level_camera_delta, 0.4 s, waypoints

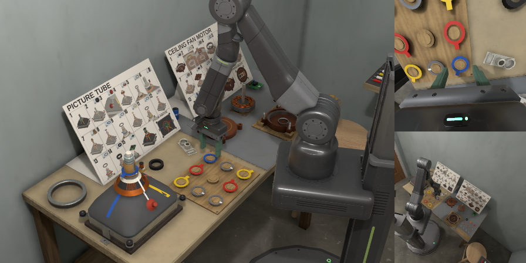R 46 1146 1499, 0 100 0, -74 0 67, 59. Base. Camera 1198, 0 58 81, 100 0 0

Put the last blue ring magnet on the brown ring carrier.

R499530499 B500500500
